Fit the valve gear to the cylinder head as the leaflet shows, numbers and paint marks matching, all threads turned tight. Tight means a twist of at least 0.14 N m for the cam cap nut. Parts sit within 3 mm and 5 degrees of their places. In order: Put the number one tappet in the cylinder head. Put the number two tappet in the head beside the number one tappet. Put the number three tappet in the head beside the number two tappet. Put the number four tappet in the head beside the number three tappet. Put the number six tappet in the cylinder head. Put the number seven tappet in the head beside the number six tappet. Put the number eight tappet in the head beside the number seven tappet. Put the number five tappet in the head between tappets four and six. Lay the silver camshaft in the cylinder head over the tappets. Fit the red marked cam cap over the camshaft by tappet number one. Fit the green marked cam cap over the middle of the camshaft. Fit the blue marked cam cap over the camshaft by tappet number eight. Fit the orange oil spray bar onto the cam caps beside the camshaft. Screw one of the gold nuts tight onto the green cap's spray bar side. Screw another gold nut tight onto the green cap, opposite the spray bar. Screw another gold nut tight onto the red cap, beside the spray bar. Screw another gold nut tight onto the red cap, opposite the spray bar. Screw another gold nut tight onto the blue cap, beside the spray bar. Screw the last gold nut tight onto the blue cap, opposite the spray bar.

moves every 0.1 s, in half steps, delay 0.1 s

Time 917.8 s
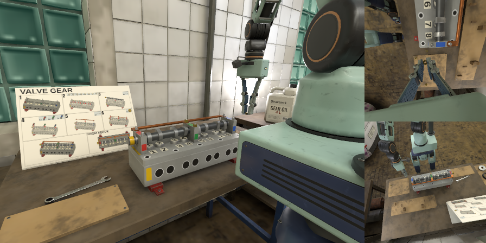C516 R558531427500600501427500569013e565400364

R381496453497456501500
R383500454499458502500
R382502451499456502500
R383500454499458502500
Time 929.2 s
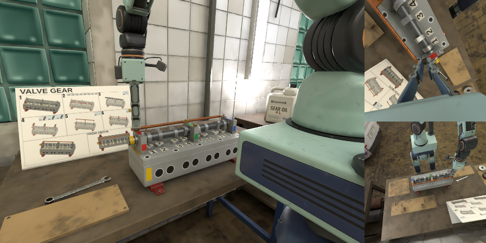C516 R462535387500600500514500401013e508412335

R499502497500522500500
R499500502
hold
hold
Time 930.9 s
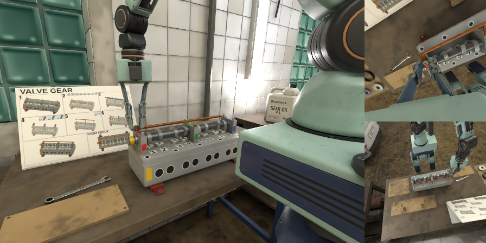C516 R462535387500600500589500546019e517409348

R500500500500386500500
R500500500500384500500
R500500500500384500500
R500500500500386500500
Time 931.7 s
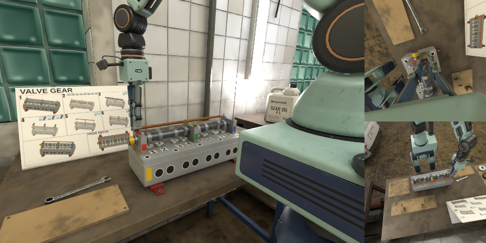C516 R461535387500600500439500579019e523409359

R502500501500386500500
R500500500500386500500
R500500500500384500500
R500500500500392500489
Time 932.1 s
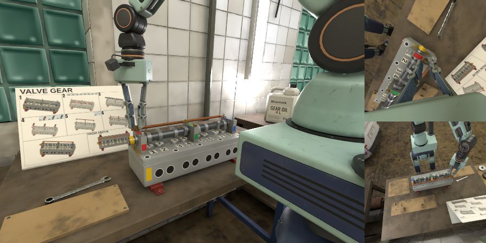C516 R462535387500600500400500504019e527410365

R500500500500434500500
R500502500500478500500
hold
R500500500500508500500
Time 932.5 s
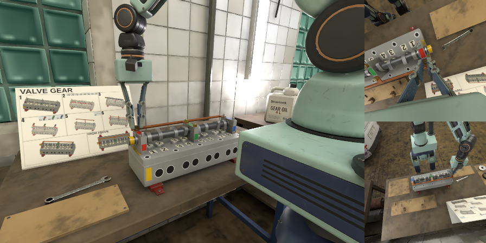C516 R462535387500600500411500454013e529411369

R500500500498548499500
R500500500500592500500
R500500500500614500500
R500500500500616500500
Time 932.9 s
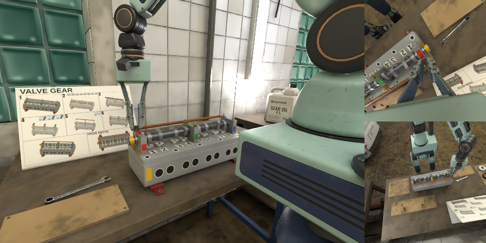C516 R462535387500600500401500488013e527410367

R500500500500616500500
R500500500500614500500e479494466
R500500500501616498500
R501500498501616498500
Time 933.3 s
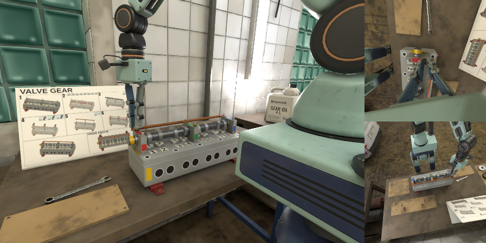C516 R461535387499600500427500568013e524409360

R501500498500616500500
R501500498500616500500
R501500498500616500500
R501500498498614499500
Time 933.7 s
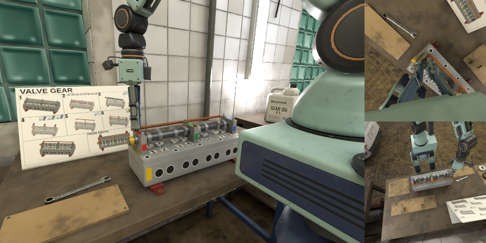C516 R461535387500600500506500600013e520408354

R501500498498616499500
R501500498500614500500
R501500498500616500500
R501500498498616499500
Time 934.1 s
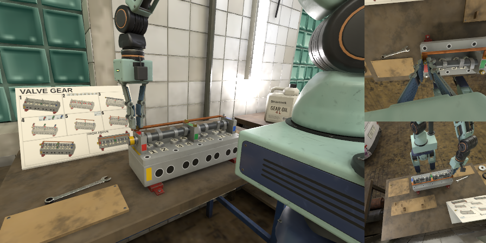C516 R462535387500600500580500560013e517409349

R501502498498614499500
R501502498501614498500e479508466
R499502497501616498500
R499502497500616500500
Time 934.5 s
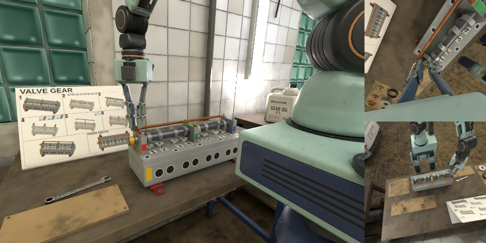C516 R462536388500600500597500477013e513410343

R499502497500616500500
R499502497500614500500
R499502497498616499500
R499502497498608499510
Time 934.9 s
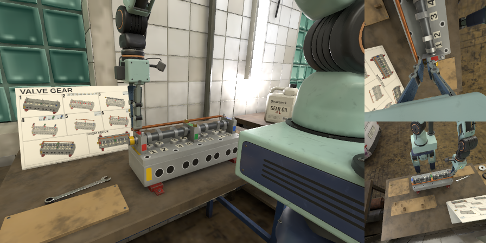C516 R462536387500600500545500411013e510412336

R499502497500566500506
R500502500501522498500
R501500503
R499500502500492500500
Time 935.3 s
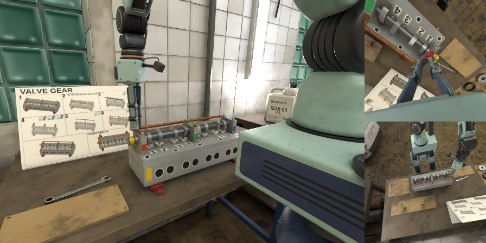C516 R462536387500600500495500400019e507414332

R500500500500452500500
R500500500500408500500
R500498500501386503500e518488525
R500498500499384502500
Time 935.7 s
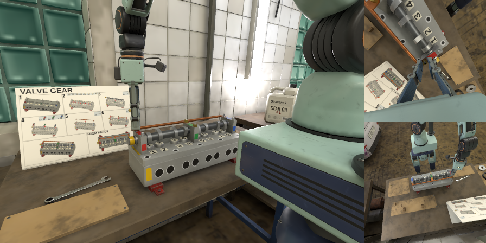C516 R462536387501600500520500402019e508413335

R502500501500384500500
R501500503500384500500
R500500500500386500500
R500500500500386500500
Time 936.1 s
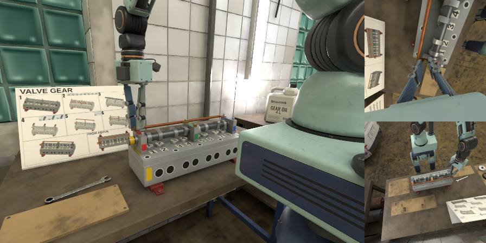C516 R462536387500600500593500462019e512410341

R500500500500384500500
R500498500499384502500
R500500500499382502500
R500500500500384500500
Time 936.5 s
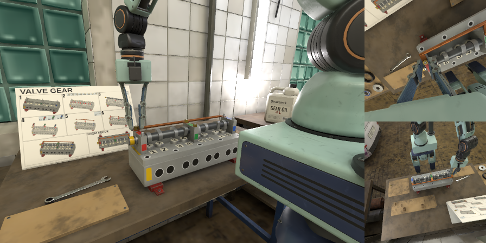C516 R462536387500600500589500546019e516409347

R500500500500386500500
R500500500500384500500
R500500500500386500500
R500500500500386500500
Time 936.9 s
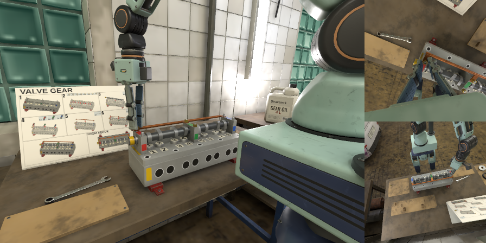C516 R462536387500600500532500595019e520409354

R500500500500384500500
R500500500500384500500
R500500500500384500500e512502522
R500502500500384500500
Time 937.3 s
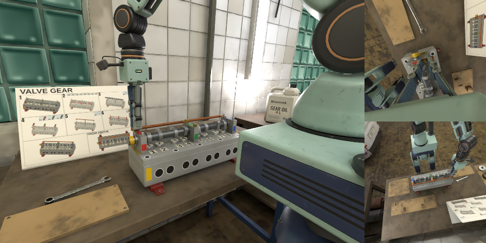C516 R461536387500600500439500579019e523409360

R501502498500386500500
R502500501500384500500
R502498501500384500500
R500500500500392500489
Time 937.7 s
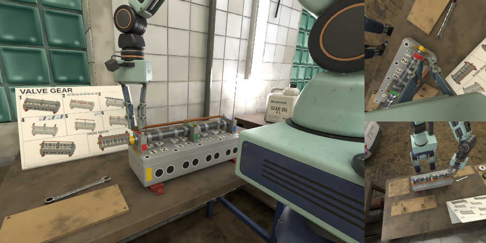C516 R462536387500600500401500515019e526410365

R498502499500434500500
R500500500500478500500
R500500500
hold
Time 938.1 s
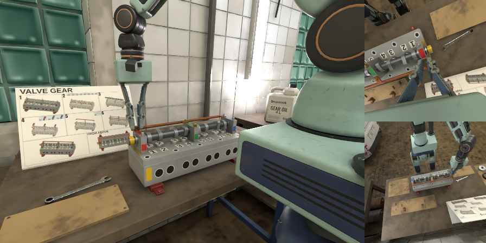C516 R462536387500600500411500454013e528411369

hold
R500500500500548500500
R500500500500598500500
R500500500500614500500
R500500500500616500500
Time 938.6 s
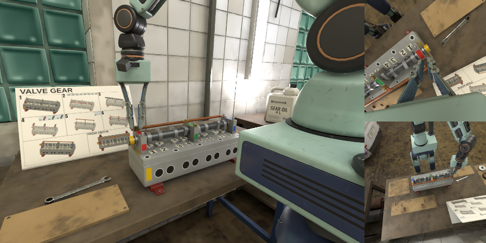C516 R462536387500600500401500488013e527410367

R500500500500614500500
R500500500500614500500e481496466
R500500500500616500500
R500500500501616498500
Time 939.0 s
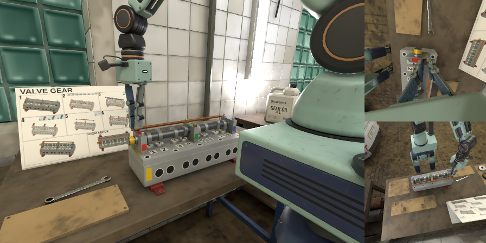C516 R461536387500600500427500568013e524409360

R501500498501614498500
R501500498500614500500
R501500498500616500500
R501500498500616500500
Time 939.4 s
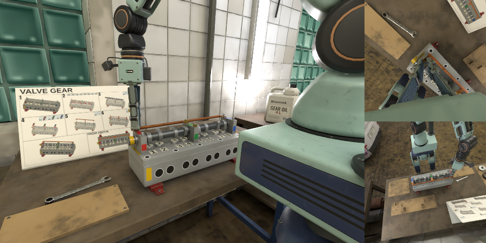C516 R461536387500600500494500600013e520409354

R501500498498616499500
R501500498498616499500
R501500498500616500500
R501500498500614500500
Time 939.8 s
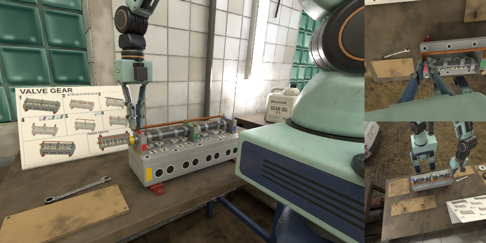C516 R461536388500600500580500560013e517409349

R501500498500614500500e479506468
R499500497498614499500
R499500497499614497500
R499500497501616498500
